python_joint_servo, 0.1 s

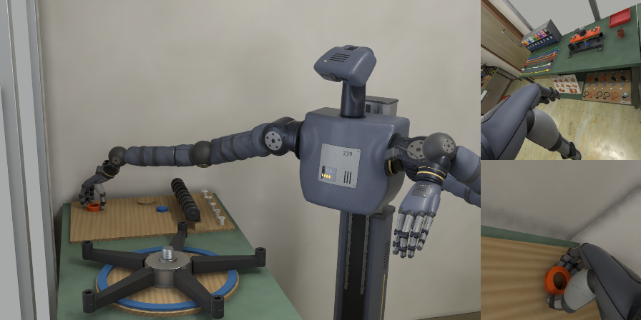R joints -6 69 33 36 47 -51 17, 256 -911 27, 0 -1 -100, 28 -96 1, 53, tips 15 12 124, 21 78 125, 4 80 125, -12 76 122, -28 76 109. L joints 44 72 -14 130 72 -97 42, 440 330 267, 0 0 -100, -100 0 0, 96, tips 15 12 123, 21 -106 124, 4 -106 125, -13 -107 122, -28 -104 102. Torso joints 658. Base. Camera 1683 735 796, -79 -55 -27, -57 82 2
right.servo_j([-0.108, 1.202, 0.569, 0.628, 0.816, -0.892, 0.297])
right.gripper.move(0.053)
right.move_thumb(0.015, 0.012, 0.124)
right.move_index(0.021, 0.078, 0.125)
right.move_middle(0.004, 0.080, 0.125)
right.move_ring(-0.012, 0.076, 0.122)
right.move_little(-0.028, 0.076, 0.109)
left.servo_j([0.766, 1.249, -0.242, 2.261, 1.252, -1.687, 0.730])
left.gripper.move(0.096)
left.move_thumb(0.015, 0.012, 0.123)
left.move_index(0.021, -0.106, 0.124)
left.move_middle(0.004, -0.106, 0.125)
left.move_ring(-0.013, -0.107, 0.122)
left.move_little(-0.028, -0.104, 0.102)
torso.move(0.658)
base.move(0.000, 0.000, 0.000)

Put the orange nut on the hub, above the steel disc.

right.servo_j([-0.109, 1.202, 0.570, 0.629, 0.816, -0.892, 0.298])
right.gripper.move(0.034)
right.move_thumb(0.018, 0.049, 0.115)
right.move_index(0.021, 0.060, 0.122)
right.move_middle(0.005, 0.070, 0.123)
right.move_little(-0.028, 0.077, 0.109)
left.servo_j([0.765, 1.250, -0.241, 2.261, 1.252, -1.686, 0.730])
